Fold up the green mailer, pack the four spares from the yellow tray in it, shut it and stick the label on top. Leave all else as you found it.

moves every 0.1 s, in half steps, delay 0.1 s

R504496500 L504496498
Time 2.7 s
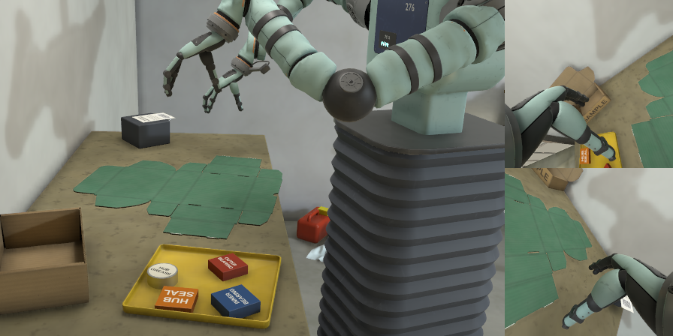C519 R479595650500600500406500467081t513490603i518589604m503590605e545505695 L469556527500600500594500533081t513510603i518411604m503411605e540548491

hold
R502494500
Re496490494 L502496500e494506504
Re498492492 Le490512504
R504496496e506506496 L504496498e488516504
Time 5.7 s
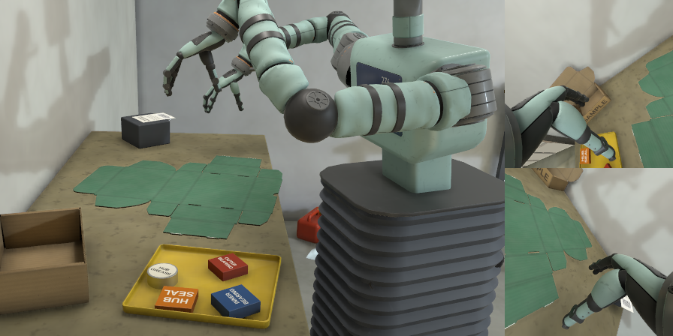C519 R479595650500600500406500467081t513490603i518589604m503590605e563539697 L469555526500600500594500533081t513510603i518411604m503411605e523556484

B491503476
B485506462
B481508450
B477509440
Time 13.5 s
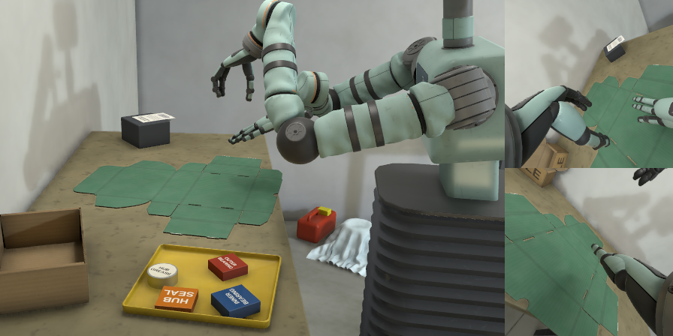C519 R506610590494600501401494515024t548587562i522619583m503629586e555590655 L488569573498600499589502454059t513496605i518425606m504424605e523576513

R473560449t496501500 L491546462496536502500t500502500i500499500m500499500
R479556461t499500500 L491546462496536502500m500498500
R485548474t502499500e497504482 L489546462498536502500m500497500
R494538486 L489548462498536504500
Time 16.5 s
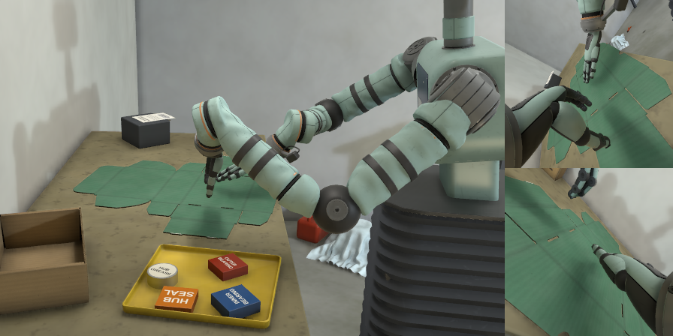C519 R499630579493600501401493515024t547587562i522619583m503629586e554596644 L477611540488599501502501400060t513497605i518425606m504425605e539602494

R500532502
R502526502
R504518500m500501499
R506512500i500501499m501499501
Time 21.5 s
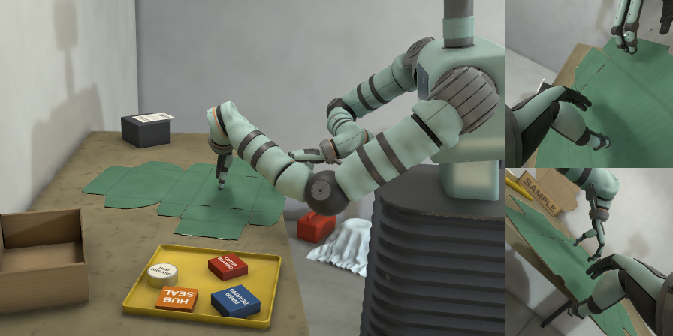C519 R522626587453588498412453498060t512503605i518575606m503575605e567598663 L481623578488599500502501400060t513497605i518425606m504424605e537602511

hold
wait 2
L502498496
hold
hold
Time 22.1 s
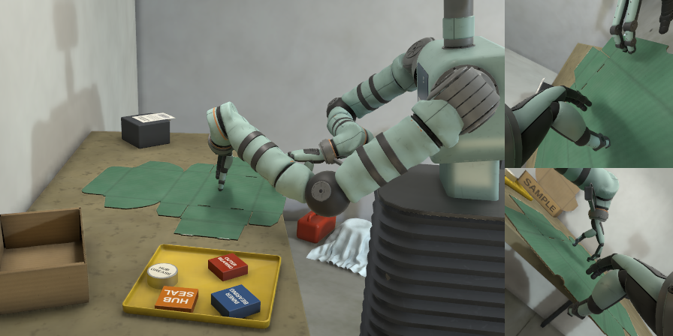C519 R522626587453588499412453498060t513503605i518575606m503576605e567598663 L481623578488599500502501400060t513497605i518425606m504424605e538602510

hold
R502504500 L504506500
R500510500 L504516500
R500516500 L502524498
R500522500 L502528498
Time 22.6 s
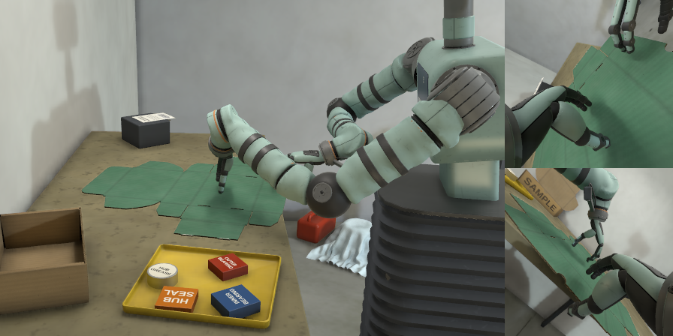C519 R522627587453588499412453498060t513503605i518575606m503576605e567598663 L481625578488599500502501400060t513497605i518425606m504424605e538603510

R500520500 L502522500
R500512498 L502516500
R500506500 Lt500498500i500501500m500501500
L500518498t501492500i501504500m500503500
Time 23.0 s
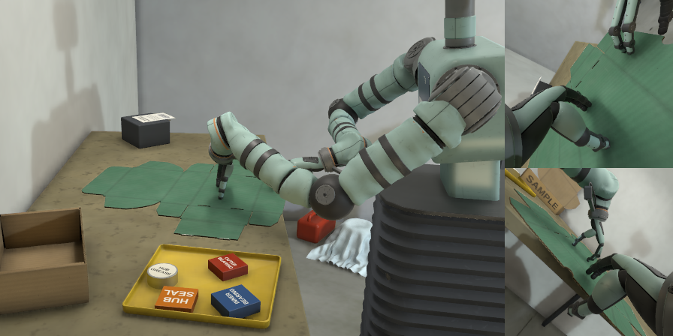C519 R522631587452588499412452498060t513503605i518575606m503576605e568599663 L482628578488599501502501400060t512498605i517426606m504424605e539604511

R498500500 Lt501487500i501507500m500504500
Lt501488500i501506500
Lt501491501i501504501m500500499
Lt501493501i501503501m500498500
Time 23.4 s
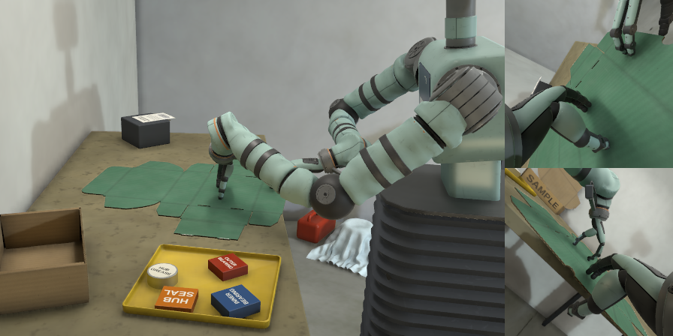C519 R522632587453588499412453498060t513503605i518575606m503576605e568599663 L482628578488599501502501400059t512498604i517426605m504428605e539603511

R498498500 Lt501494500i501502500
R496498500 Lt501495500i501501500
hold
L500516498t501496500m500499500
Li501500500
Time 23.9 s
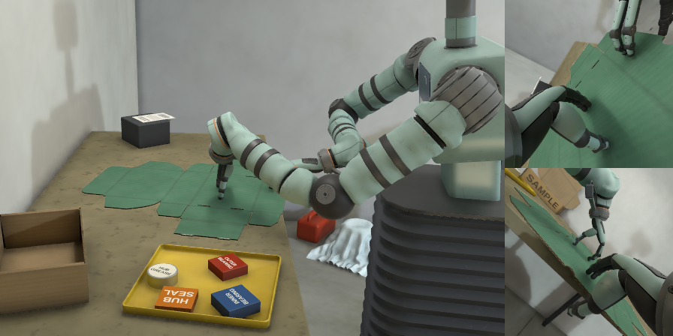C519 R521632587453588499412453498060t513503605i518575606m503576605e567599663 L481628578488599501502501400060t512498604i517426605m504426605e539603511

Lt501497500
R494498500 Lm500499500
R482498503 L502518498
R474498505e484482500 L502520498
R474496505e482482501 Lt501498501
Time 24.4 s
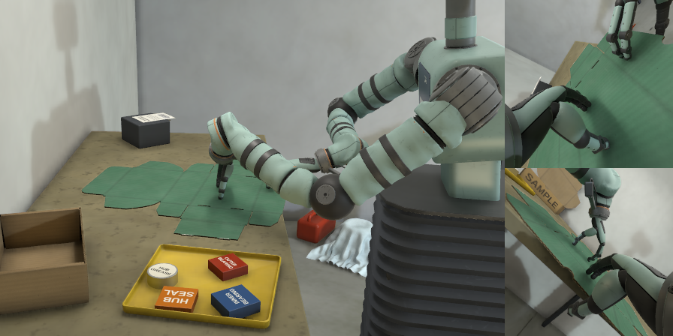C519 R519632587453588499412453498060t513503605i518575606m503576605e567598663 L482629578488599501502501400061t511498604i517425605m504425605e539604511

R482492503500500498500e488488500
R492484500500500496500e492490500 Li501499501
R496476500500502494500
R496470500500506492500 L500520496
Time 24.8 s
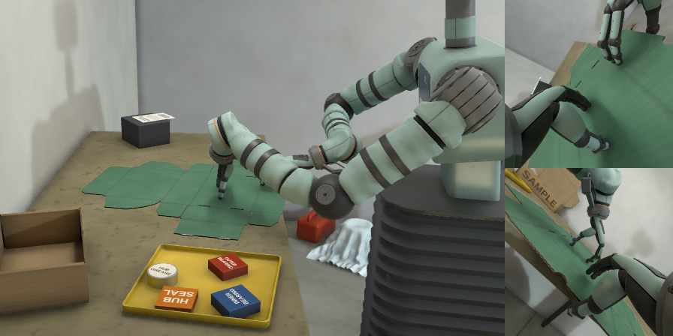C519 R516630588454589499411454498060t513503605i518575606m503576605e564595663 L482628578488599501502501400061t511499604i516426605m504425605e539604511

R492464504500510490500
R486458510500512490500
R476458513500516484500t500503500e488498486 Lt501497500i501499500
R468462517499518476500t499505500e481494483 Li501500500
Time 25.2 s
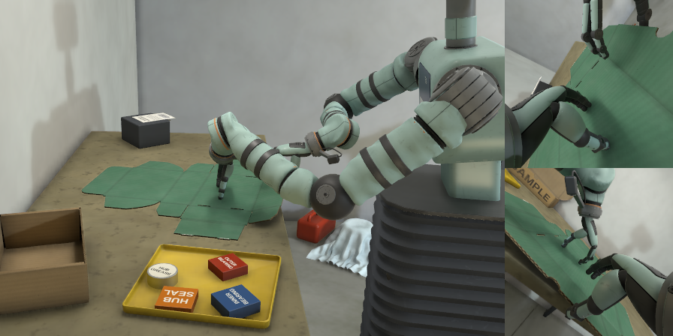C519 R513622590464593502407464507065t514497604i518575606m503576605e562595661 L482628578488599501502501400061t511498604i516426605m504425605e539604511

R461468519497518470500t498508500e479490481
R455472521495520468500t498509500e475486481
R453478521495520468500t497510500e473480481
R449488523493518468500 Li502501501
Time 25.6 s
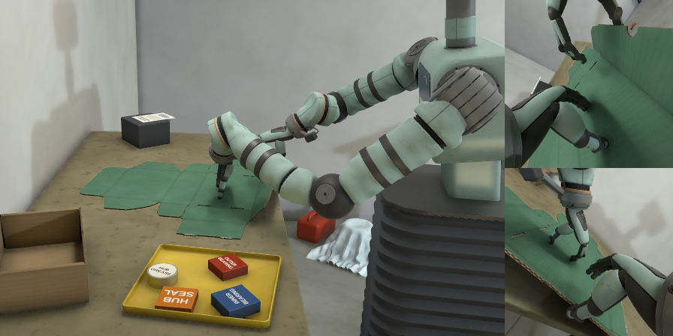C519 R505616594487599503403487522062t514501604i518575606m503576605e558592657 L481629578488599501503501400060t511497604i516424605m504425605e539603511

R449496523491518468500t498508500
R451504525491520468500
R453512525491518470500t497507500
R457518523489516470500 Lt502500500
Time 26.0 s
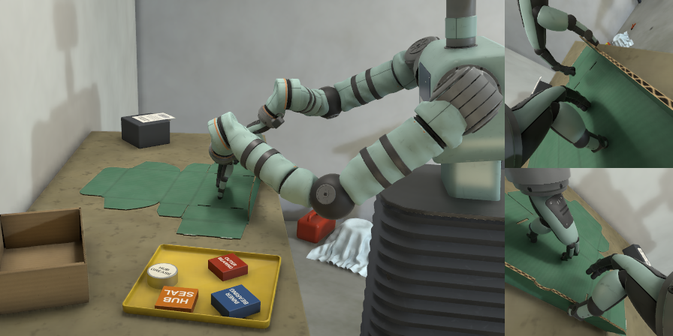C519 R497617598508600497406509534061t513502604i518575606m503576605e554589654 L481628578487599501503501400059t511496604i515424605m504425605e539603511

R463522521489512472500 Li502501500
R466524517489506476500t498507501
R472526513491502480500 Lt502500501
R480524511494500484500
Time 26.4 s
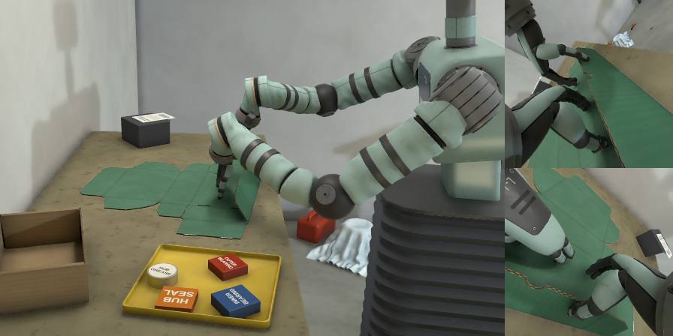C519 R490621601528595488413531538061t513502604i518575606m503576605e550586650 L481629578487599501503501400060t511496604i516424605m504425605e539603511

R486518506496500490500
R490514504t498507500
R492514504
R492514504
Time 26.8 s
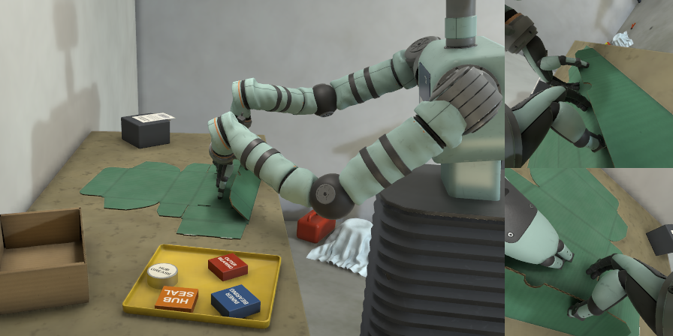C519 R488624602534593485415537537062t512501604i518575606m503576605e549586648 L481628578487599500503501400059t510496604i515424605m504425605e539603511

R494512504t499510501
Rt499512501
Rt500513501
R498510502t500515501
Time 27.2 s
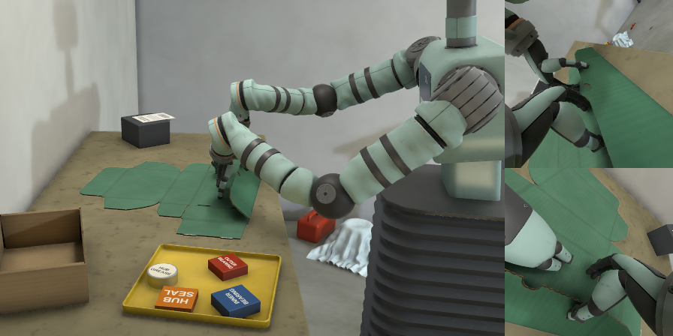C519 R487625602534593485415538537065t512498604i518575606m503576605e549586647 L482629578487599500503501400059t510496604i515424605m504425605e539603511

Rt500516501
L498500500500500500500
Rt501517501
Rt501518501
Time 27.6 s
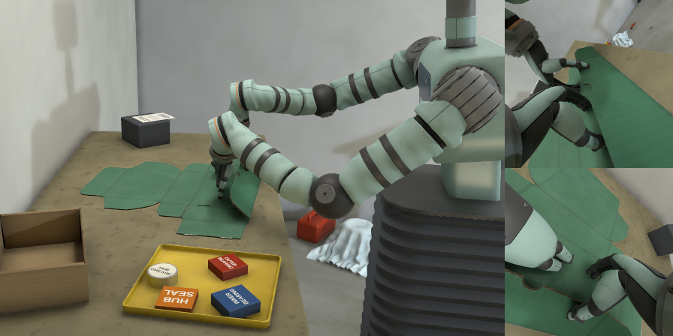C519 R487625602535593485415538537065t511498604i518575606m503576605e549586647 L481628578487599500503501400060t512496605i517424605m504425605e539603511

Rt502520500
Ri500501499 L502498500
R500508504t503521500
Rt503520500
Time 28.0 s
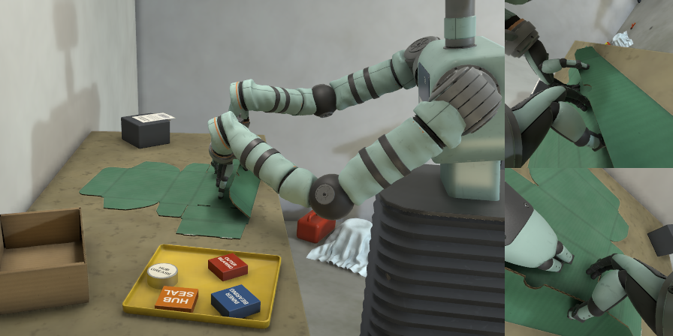C519 R487625602535593485415538537060t511503604i518575605m503576605e549586647 L481628578487599500503501400059t512496605i517424605m504425605e539603511

L500498500
hold
R502510502500500496500
R502512502500500488500t502511500 Lt500501500i500499500m500499500
